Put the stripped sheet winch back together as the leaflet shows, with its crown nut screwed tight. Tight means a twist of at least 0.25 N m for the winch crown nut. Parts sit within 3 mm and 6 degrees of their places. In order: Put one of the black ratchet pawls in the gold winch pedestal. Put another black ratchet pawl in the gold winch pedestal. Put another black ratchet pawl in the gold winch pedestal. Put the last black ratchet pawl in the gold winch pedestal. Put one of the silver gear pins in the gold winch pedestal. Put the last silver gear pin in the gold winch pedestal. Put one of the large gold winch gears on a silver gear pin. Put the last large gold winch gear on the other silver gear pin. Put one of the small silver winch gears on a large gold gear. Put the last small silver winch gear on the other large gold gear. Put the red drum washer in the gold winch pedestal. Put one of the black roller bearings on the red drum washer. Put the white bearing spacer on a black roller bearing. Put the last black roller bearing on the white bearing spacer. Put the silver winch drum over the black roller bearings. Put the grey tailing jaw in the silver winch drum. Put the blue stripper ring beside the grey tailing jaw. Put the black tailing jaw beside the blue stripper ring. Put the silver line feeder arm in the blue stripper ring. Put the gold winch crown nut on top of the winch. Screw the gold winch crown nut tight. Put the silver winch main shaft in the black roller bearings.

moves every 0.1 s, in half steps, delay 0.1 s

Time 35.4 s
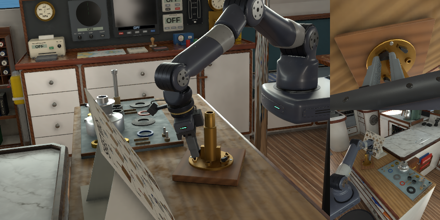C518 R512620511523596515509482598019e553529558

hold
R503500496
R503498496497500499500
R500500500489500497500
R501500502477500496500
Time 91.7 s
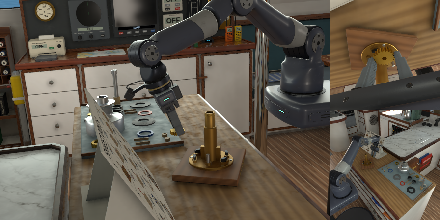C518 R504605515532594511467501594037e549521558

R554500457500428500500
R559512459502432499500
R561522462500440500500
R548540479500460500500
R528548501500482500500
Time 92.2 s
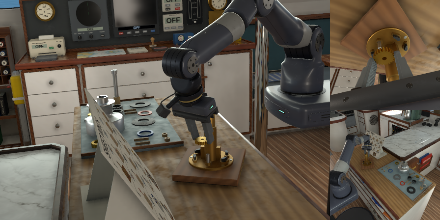C518 R519610504521594527421500561037e559522547

R511534508
hold
hold
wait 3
R502496504
hold
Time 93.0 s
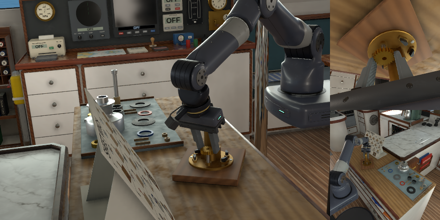C518 R520615505520594528419500559037e559522546

hold
hold
R502502504
R502504504
R502508504
R501514502498500501500
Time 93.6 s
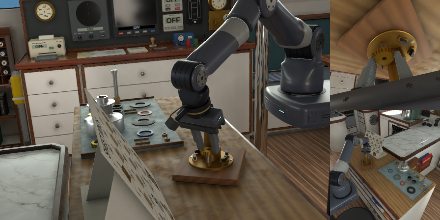C518 R521616505520594527420500559037e559523546

R501524502
R502530504
R502524504
R501510502
R501502502
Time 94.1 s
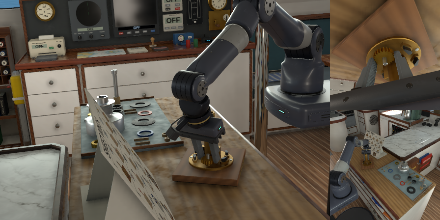C518 R520622505520594527420500559037e558526545

hold
hold
R502500504500500500511
hold
hold
hold
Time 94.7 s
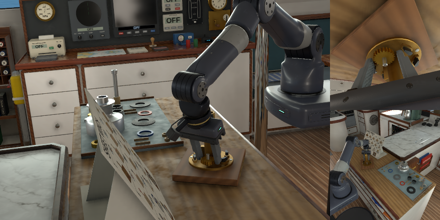C518 R521622505520594527420500559048e558526545

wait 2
R483468502
R462440505500498500500
R434428518500492500500
R415430533502484499500
R408436548502476499500
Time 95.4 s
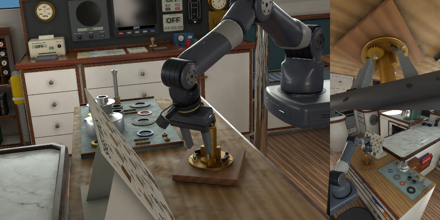C518 R510610508519594528417500556048e554527549

R408440561504470498500
R412448573504468498500
R415454583504466500500
R417460591504464500500
R419466594504464500500
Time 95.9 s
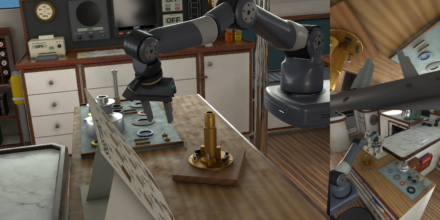C518 R485596526511593535404500529048e545530557

R424472598504464500500
R428474601504464500500
R430480602504464503500
R431484604504464503500
R435486606505466502500
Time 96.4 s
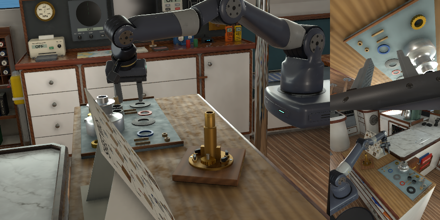C518 R463589553498592540400500495048e539525570

R434492609505464502500
R438496607503464501500
R439500610504464503503
R441504609504464503500
R441506609504464503500
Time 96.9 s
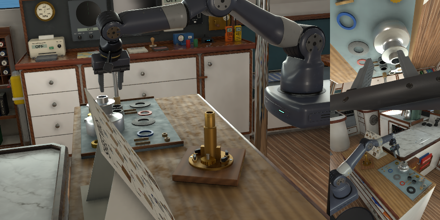C518 R444588586482590541409500459051e535522585

R445512608504464503500
R446518609502464504500
R448522606502466504500
R447530608503464505500
R450540605503466505500
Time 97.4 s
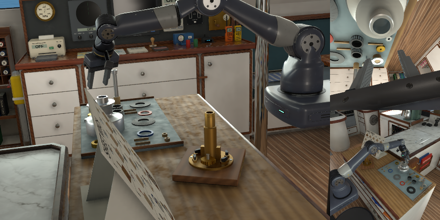C518 R430593613469588535425500433051e531525602

R454548600502468504500
R463564586502474504500
R469578574502482504500
R481580545501490502500
R493570520
